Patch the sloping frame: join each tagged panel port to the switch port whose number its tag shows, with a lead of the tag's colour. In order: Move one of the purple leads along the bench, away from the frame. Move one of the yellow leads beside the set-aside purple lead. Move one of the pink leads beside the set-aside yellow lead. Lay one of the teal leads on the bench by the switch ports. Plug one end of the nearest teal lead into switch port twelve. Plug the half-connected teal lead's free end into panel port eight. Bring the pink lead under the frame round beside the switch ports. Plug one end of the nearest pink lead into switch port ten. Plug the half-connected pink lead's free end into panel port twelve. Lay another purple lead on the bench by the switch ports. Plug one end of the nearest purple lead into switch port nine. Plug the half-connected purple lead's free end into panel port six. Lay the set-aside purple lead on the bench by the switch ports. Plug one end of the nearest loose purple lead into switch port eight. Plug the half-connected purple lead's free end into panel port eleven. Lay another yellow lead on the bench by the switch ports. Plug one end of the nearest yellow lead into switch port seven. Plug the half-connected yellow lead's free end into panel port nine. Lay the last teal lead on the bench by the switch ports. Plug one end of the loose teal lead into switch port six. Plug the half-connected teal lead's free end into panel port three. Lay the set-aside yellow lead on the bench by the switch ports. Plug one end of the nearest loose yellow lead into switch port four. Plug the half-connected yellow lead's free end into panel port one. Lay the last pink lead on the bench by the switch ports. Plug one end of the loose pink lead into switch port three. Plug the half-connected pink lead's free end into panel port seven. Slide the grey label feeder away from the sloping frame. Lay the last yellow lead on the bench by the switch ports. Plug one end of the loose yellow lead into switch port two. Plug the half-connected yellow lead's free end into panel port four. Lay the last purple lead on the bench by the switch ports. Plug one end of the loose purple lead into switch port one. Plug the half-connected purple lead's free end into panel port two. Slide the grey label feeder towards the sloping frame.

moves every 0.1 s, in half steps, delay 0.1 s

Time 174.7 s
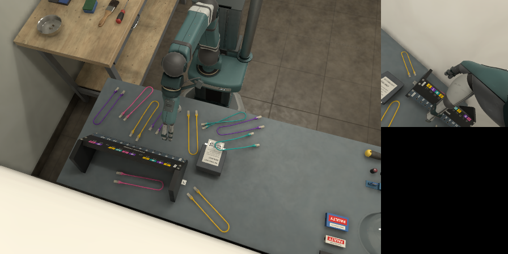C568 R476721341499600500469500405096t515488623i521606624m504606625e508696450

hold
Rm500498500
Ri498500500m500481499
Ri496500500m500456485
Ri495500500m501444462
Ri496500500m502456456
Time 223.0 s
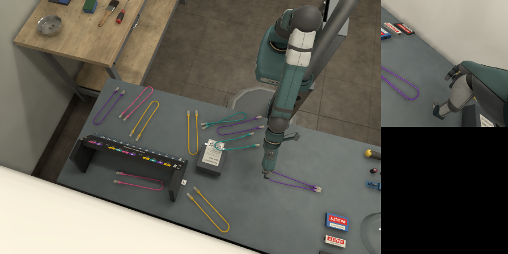C568 R571781313507600496467498406042t514508619i515586619m506543574e587671408

R388484548492540488500
R375508554490544489500
R372516556490544489500
R369516560490546489500
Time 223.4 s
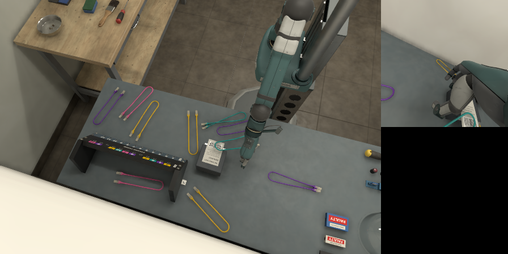C568 R547775323513598486440497420042t515508619i515586619m506543574e581667416

R369518560489546490500
R368516558487544491500
R371516559487544491500
R369516560488542493500
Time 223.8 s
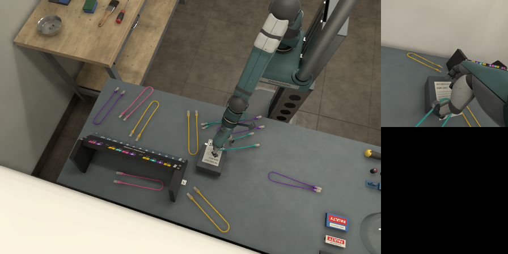C568 R521778334515595473418497443042t515508619i515586619m506543574e572668419

R369516560488542493500
R370518561486542493500
R372516561486540493500
R372516561484540494500
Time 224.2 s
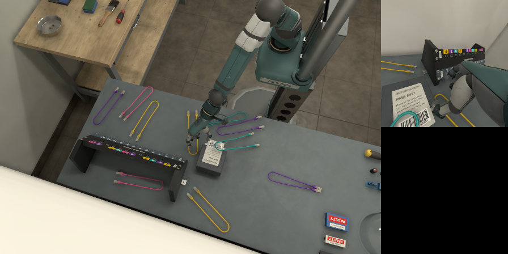C568 R498781343512592462406498467042t515508619i515586619m506543574e561672421

R372516561484540494500
R372518561484538494500
R373518560485536496500
R373518560483536497500
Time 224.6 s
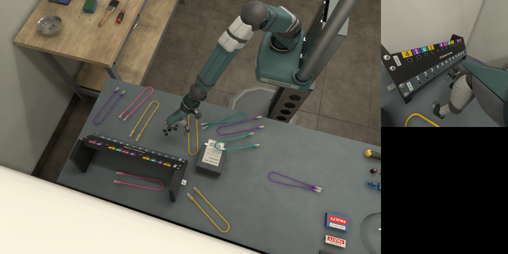C568 R472784354504586450400501494042t515508619i515586619m506543574e549679424

R373516560483536497500
R375516559483534497500
R375518559483532497500
R379526557484530499500
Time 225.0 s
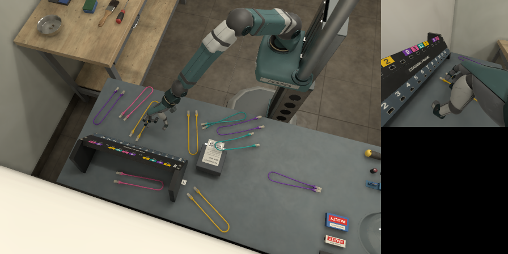C568 R446787364493580440402505518042t515508619i515586619m506543574e538689427

R390534554484528499500
R427556537489518501500
R463572520494510501500
R486568509
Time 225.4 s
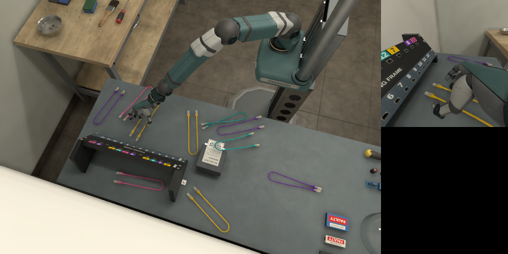C568 R424796374483574434407510535042t515508619i515586619m506543574e528704430

R495548504
R501524502
R501508502
hold
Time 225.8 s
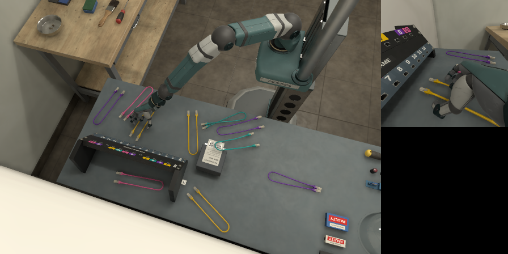C568 R423804375482573434407510536042t515508619i515586619m506543574e525713430

hold
hold
R490500487500498500500
R480502476
R473504466500498500500
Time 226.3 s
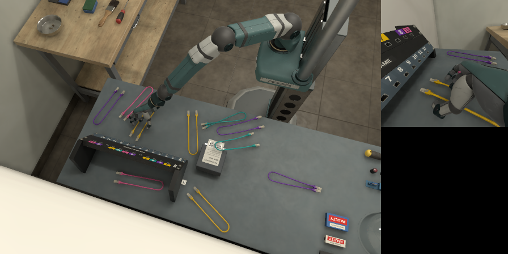C568 R422805373482573434407510536042t515508619i515586619m506543574e524714429

R470506465500498500500
R476512474
R483520484500498500500
R492522493
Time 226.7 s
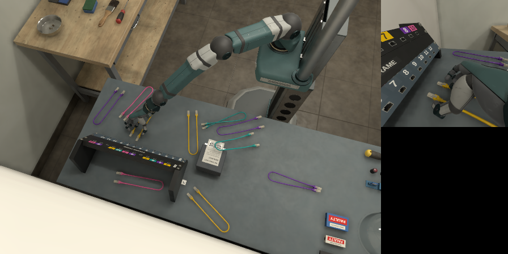C568 R416807367484573434407511534042t515508619i515586619m506543574e523724427

R499520498t500502496i500496494
R499514498t500503498i500498500
R498510496t500505500i500495500m500500498
R500510496t501508499i501493500m500500497
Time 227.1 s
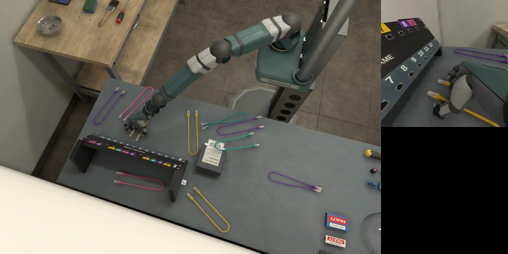C568 R416810366484573434407510534038t515510616i515583617m506543574e523730426

R501514493m500500497
R500516491500498500500t500507498i500493498m500500497
R500516491t500505499m500500497
Rt500501499i499500500m500500497
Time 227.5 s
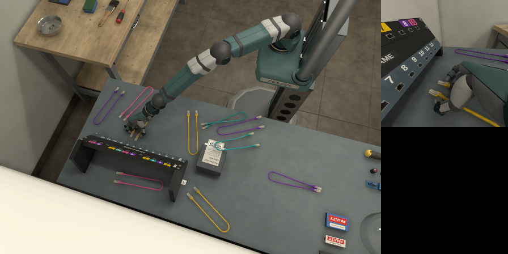C568 R415811365483573433406509534027t516517615i517576615m506543570e523732426

Rt500501499i499500500m500500497
R505514496t500501498i499499499m500500497
Rt500502498m500500497
Rt500502498i499499498m500500497
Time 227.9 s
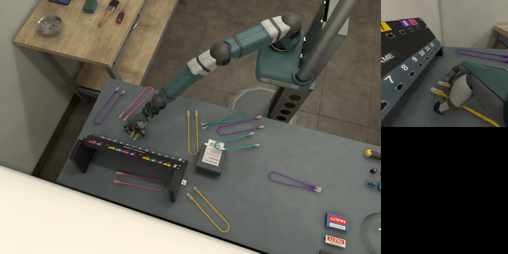C568 R415811365483573433406509533024t516519614i517574613m506544566e523733426

Rt500501498i499499498
Rt500501498m500501498
Rt500501498i500499499
Rt501507493i501494494m500501499
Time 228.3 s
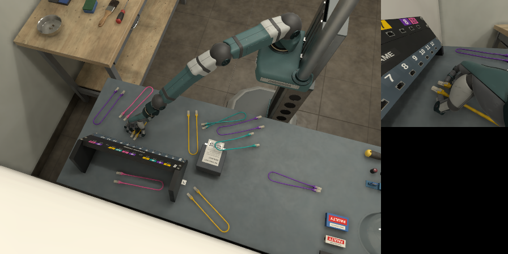C568 R415812364483573433406509533022t516521611i517572611m506544564e523734426

hold
R504504498t502509495i501492496
Rt501505498
hold
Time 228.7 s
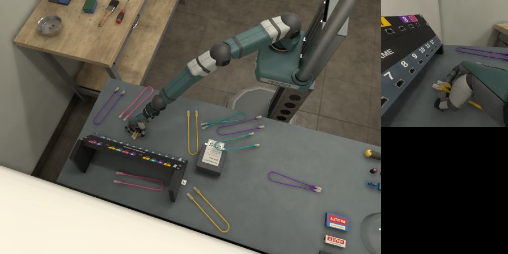C568 R415813364484573434406510533012t517528605i518566606m506545563e523734426

Rt500503499i500496499
Rt500504499i501495499
Rt500505499i501494499
Rt501506499i501493498
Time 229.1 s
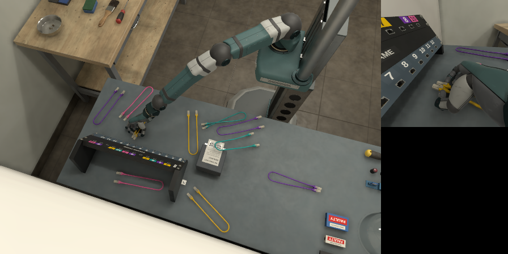C568 R415813364484573434406510533012t517529605i518566607m506545563e523734426

hold
Rt501507498i501493497
hold
hold
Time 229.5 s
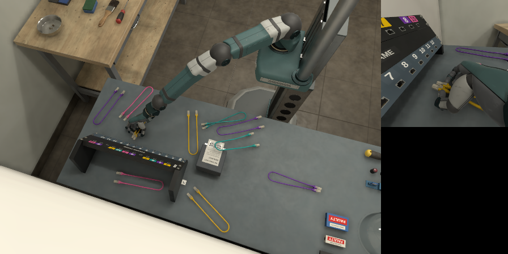C568 R415813364484573434406510533011t517529606i517566607m506545563e523734426

hold
hold
hold
Rt500506498i501492497
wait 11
Ri502492496
hold
Rt499506498
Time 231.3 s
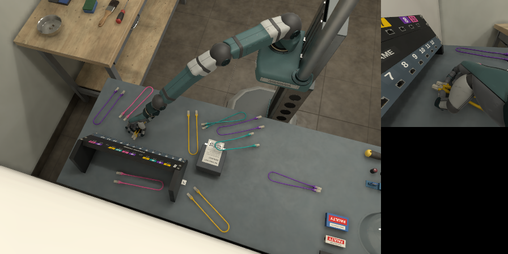C568 R415813364484573434406510533011t517529606i518565607m506545563e523734426

hold
hold
Rt500506498
hold
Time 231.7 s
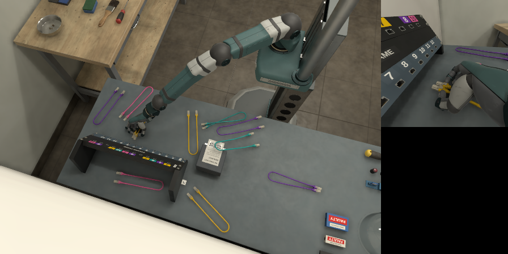C568 R415813364484573434406510533011t516529606i518565607m506545563e523734426

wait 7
Rt501506499
hold
hold
hold
hold
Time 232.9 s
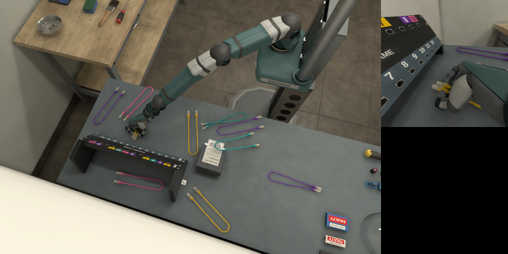C568 R415813364484573434406510533012t517528607i518565607m506545563e523734426

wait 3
R500498500
R500484500
R501468502
R504454514500502500500
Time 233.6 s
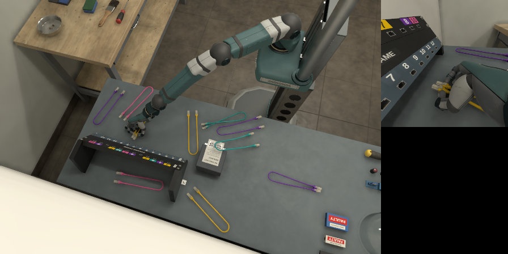C568 R415811364484573433406510533012t517528607i518565607m506545563e523733426

R509444529
R517438550500506500500
R523438569500508500500i501492496
R528434582499510498500
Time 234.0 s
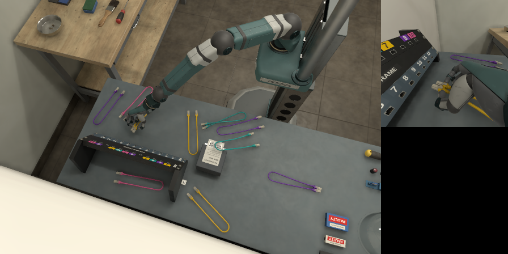C568 R418799372482573434407510536011t517528607i518565607m506545563e524718428

R529426586501510497500
R527414580502508499500
R523400567502508499500
R517384550
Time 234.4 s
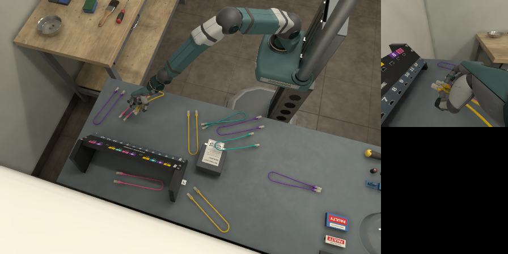C568 R423783389477573435410509542012t517528607i518565607m506545563e529696436

R511374532499504498500
R507376523500504500500
R506388517
R504408514
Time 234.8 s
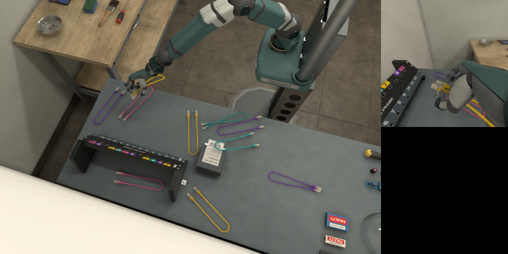C568 R425761395475572436411510545012t517528607i518565607m506545563e538680442

R503426512
R502444508
R503462505499502498500
R502480504
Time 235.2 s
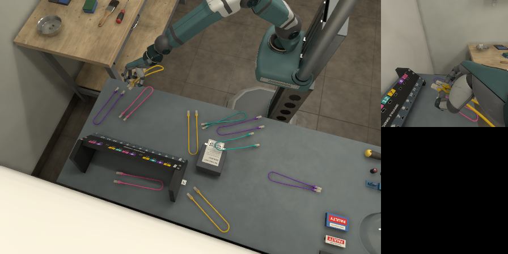C568 R426745397475573436412509546012t517528607i518565607m506545563e544674445

R501492502500500500500
hold
R500500500
hold
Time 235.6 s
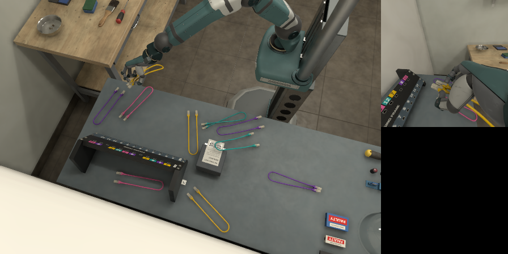C568 R426742398475573436412510546012t517528607i518565607m506545563e545673445

R502500499
R513500494502496499500
R525498488506492499500
R542496482509488500500
R555496476509486500500
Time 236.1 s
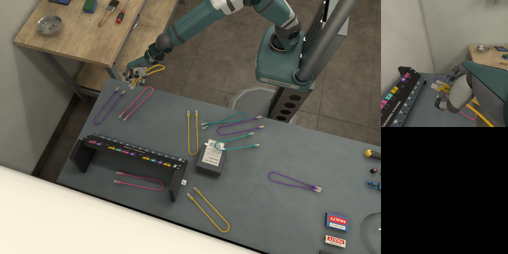C568 R430742396477575437410509543012t517528607i518565607m506545563e546671445

R571496467512482501500
R581494462515478499500
R592494457518474500500
R596492455518472500500
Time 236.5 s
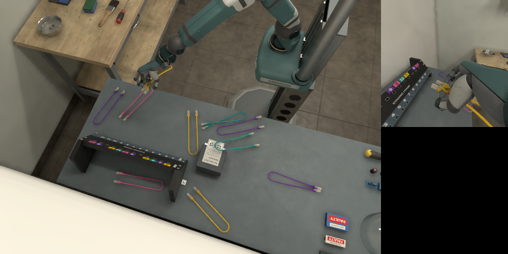C568 R443742391484579441406505533012t517528607i518565607m506545563e555666445

R599494451518470500500
R599494451516468501500
R599494451517468503500
R600492450517468503500
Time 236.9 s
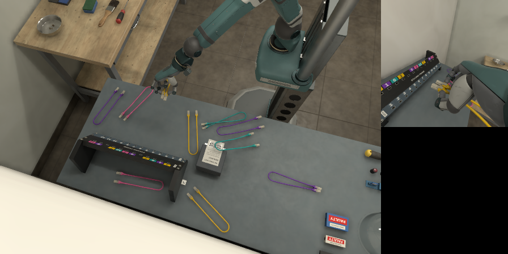C568 R466741381495586450401500510012t517528607i518565607m506545563e566659445

R600494450517466503500
R600494450517466503500
R600494450517464503500
R602494450515464504500
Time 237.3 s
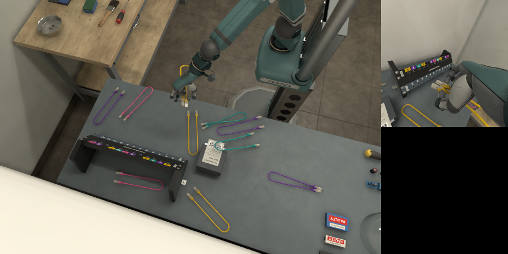C568 R484740374502591459401497489012t517528607i518565607m506545563e576655447

R602494450515464504500
R602494450515462504500i501493496
R602494450516460506500
R604494449514460507500
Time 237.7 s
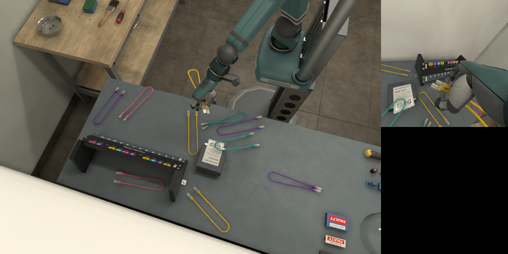C568 R507739364508596473409496460012t517528607i518565607m506545563e584653448

R604494449513460505500
R602494450513460505500
R595496453511462506500
R584496458510466506500
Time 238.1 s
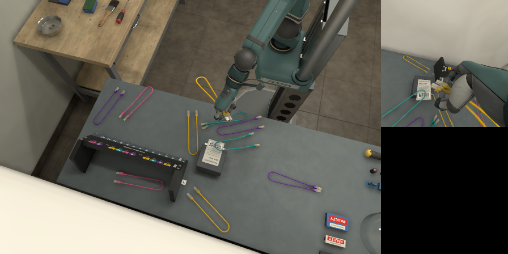C568 R527738355510598485424497435012t517528607i518564607m506545563e590652449

R572496464507472506500
R559496470506478504500
R545498479505482502500
R531498486504488503500
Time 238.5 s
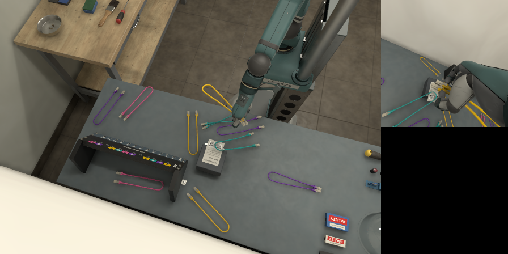C568 R540737349508599492438499422012t517528607i518564607m506545563e592652449

R518498491
hold
R502500499500500500500
hold
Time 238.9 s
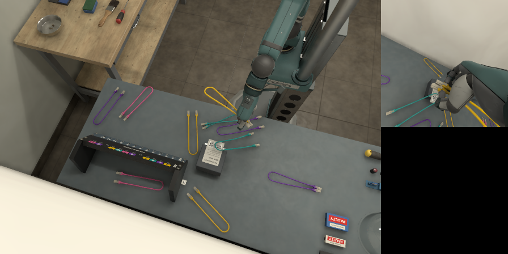C568 R543737348507599493441499419012t517528607i518564607m506545563e592652449

hold
B498500500
B490500500
B477500499
B462500499
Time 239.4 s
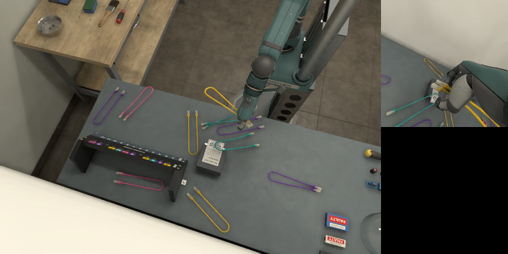C568 R544737348508599493441499419012t517528607i518564607m506545563e594652448

B451500499
B442500499
B438500498
B435500498
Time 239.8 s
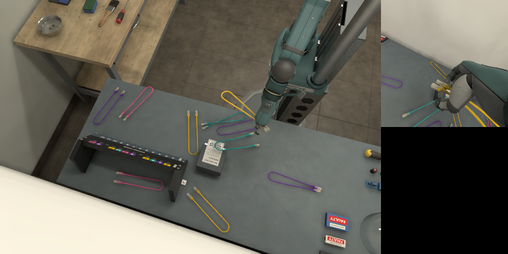C568 R562737342508599493441499419012t517528607i518564607m506545563e612652443

B437500498
B442500498
B451500498
B461500499
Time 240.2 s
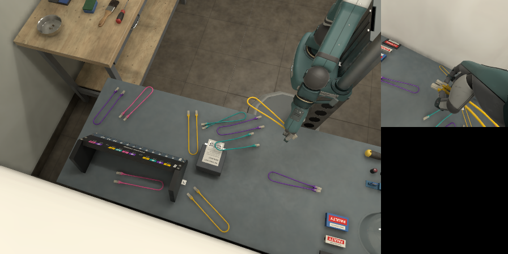C568 R587737334507600493441499420012t517528607i518564607m506545563e636652435

B474500499
B488500500
hold
hold
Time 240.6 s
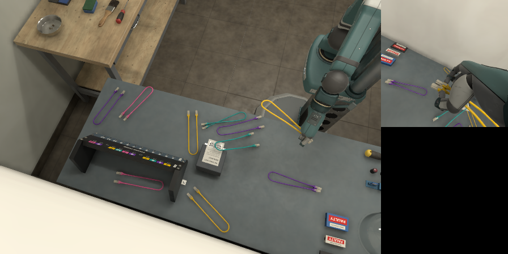C568 R598737331507600493440499420012t517528607i518564607m506545563e648652431

hold
hold
hold
hold
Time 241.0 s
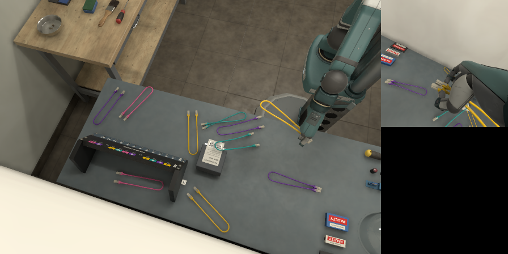C568 R597737331507599493440499420012t517528607i518564607m506545563e647652431

hold
hold
hold
R502514499
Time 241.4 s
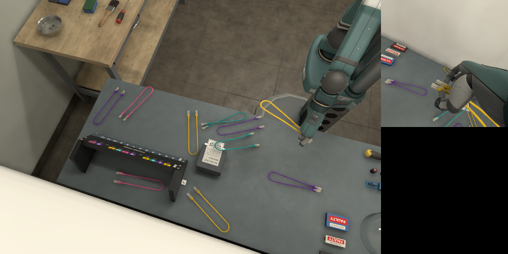C568 R597737331507599493440499420012t517528607i518564607m506545563e647652431

R504532498
R505554496500498500500t500507497
R506570495
R513586494500496500500
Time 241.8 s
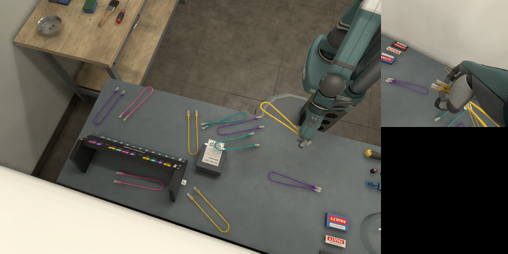C568 R598743330508599493441499419012t517528607i518564607m506545563e646652429

R518596491500496500500
R526600490500494500500
R534598488500492500500
R541596488500490500500
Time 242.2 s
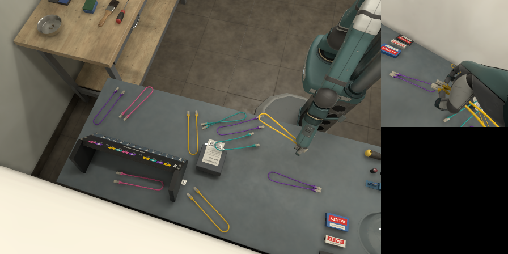C568 R601760329508599494443499418012t517528607i518564607m506545563e642655419

R547590487500490500500
R552584484500488500500
R558578482498486501500
R559574481498486501500
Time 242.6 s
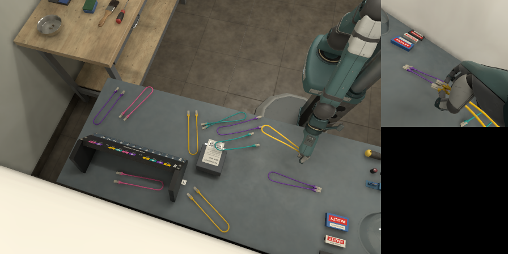C568 R611782326508600495450500413012t517528607i518564607m506545563e639661407

R563572479500486500500
R563568479500486500500
R561566480500486500500
R554562483500488500500
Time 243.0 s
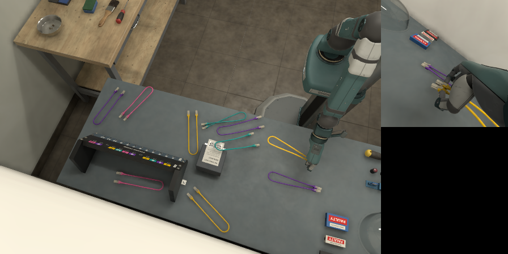C568 R621795322509600495458499409012t517528607i518564607m506545563e640669394

R544554486499490498500
R533544491
R523534493498496501500
R517528494498496501500
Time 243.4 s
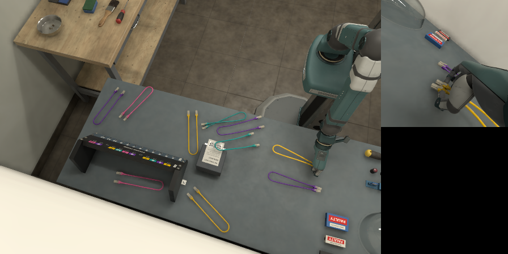C568 R632807319509600496465500406012t517528607i518564607m506545563e642676385

R514524496500496500500
R508516498
hold
Rt501507498
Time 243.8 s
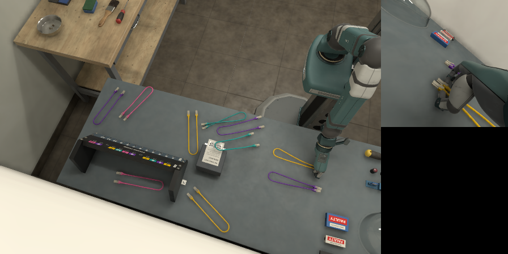C568 R635813318509599496468499405012t517528607i518564606m506545563e642680382

Ri501493497
hold
R500500500
hold
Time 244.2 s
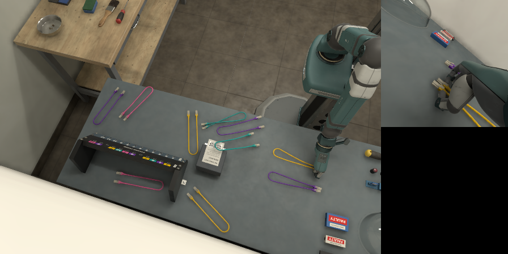C568 R635813318509599496468499405012t517528607i518565606m506545563e642680382

hold
hold
R500500500
hold
hold
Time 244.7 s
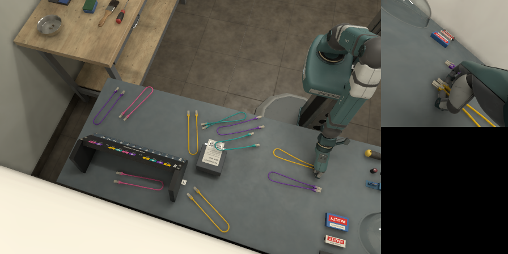C568 R635813318509599496468499405012t517528607i518564606m506545563e642680382

hold
Rt501506498i501494498
Rt500503499i500498499
R499502503t500499500i500501500
Rt500497501i500503500
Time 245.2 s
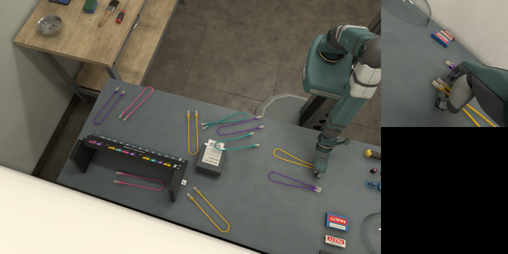C568 R635813318509599496468499405012t517528607i518565606m506545563e643680382

Rt499495500i499505500
Rt499493501i499506501m500499504
Rt500495500m500499507
Rt500498499m500498508
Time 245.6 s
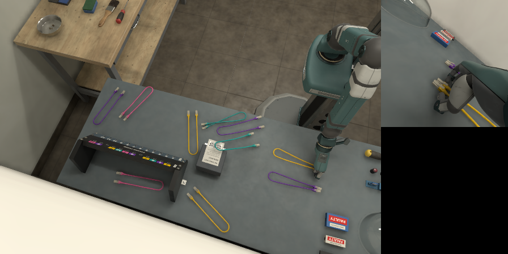C568 R635814318509599496468499405019t516523607i517569607m506544564e642680381

Rm500500506
R496488502500502500500m500500505
R493472503
R495454503
